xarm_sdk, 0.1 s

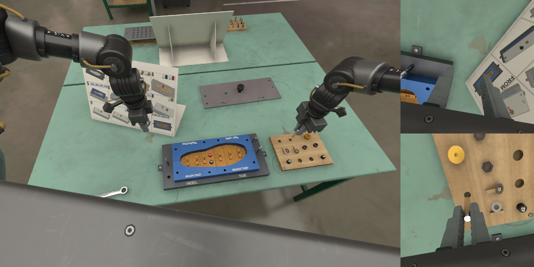R 570 -326 892, 0 0 -100, -96 -29 0, 11. L 471 275 948, 0 0 -100, 96 29 0, 38. Base. Head 9 59. Camera 118 11 1516, 52 8 -85, 15 -99 0
right.set_servo_cartesian([570.3, -325.9, 892.2, -179.9, -0.2, -73.4])
right.set_gripper_position(82)
left.set_servo_cartesian([470.6, 275.5, 948.1, -179.9, 0.0, 106.7])
left.set_gripper_position(295)
base.move(0.0, 0.0, 0.0)
head.move(8.9, 58.5)

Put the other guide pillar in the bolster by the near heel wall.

right.set_servo_cartesian([570.4, -326.1, 904.7, -180.0, -0.2, -73.5])
right.set_gripper_position(0)
left.set_servo_cartesian([470.7, 275.5, 948.4, -180.0, 0.0, 106.7])
base.move(-0.1, 0.0, 0.0)
head.move(8.8, 58.5)
